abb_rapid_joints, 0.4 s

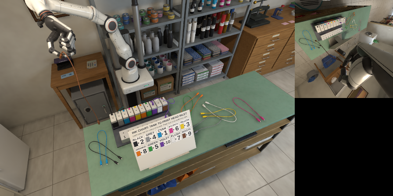R joints 72 8 55 -5 142 136, 400 -396 1526, 80 -34 -50, 6 87 -49, 0, tips 24 52 154, 26 78 157, 9 65 88, -14 61 79, -31 60 72. Torso joints 584. Base. Camera 1248 -220 1960, -66 20 -73, 36 93 -7
MoveAbsJ [71.5,8.4,54.7,-5.2,141.5,136.0], vmax, fine, tool0;
g_MoveTo 0.0;
Set_thumb [24.3,51.7,154.4];
Set_index [26.1,78.2,157.0];
Set_middle [9.2,64.5,87.8];
Set_ring [-14.3,60.9,79.2];
Set_little [-31.3,59.8,72.1];
Set_torso [584.4];
Set_base [0.0,0.0,0.0];

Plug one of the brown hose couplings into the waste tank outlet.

MoveAbsJ [71.4,8.4,54.9,-5.0,141.1,136.2], vmax, fine, tool0;
g_MoveTo 0.1;
Set_thumb [24.7,67.8,145.4];
Set_index [29.3,62.2,148.0];
Set_middle [9.2,64.5,88.9];
Set_ring [-14.5,61.3,78.7];
Set_little [-30.6,59.7,72.1];
